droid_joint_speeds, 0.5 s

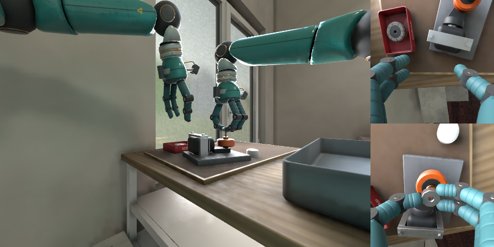R joints 127 41 -66 69 91 -102 -160, 617 -52 88, 0 0 -100, -81 -59 0, 16, tips 0 -20 129, 12 13 131, -12 13 131. L joints 139 62 -80 102 -84 84 -72, 574 84 141, 29 -9 -95, -77 -61 -17, 64, tips 0 41 146, 12 -40 146, -12 -41 147. Torso joints 255. Base. Head 8 0. Camera 173 13 114, 99 14 0, 14 -99 0

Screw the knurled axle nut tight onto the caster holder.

[-0.04, 0.00, 0.00, 0.02, -0.02, 0.03, 0.01, 0.99, 0.000, 0.000, 0.000, 0.000, 0.000, 0.000, 0.000, 0.000, 0.000, 0.00, 0.00, 0.00, 0.00, 0.00, 0.00, 0.00, 0.49, 0.000, 0.000, 0.000, 0.000, 0.000, 0.000, 0.000, 0.000, 0.000, 0.000, 0.000, 0.000, 0.000, 0.00, 0.00]
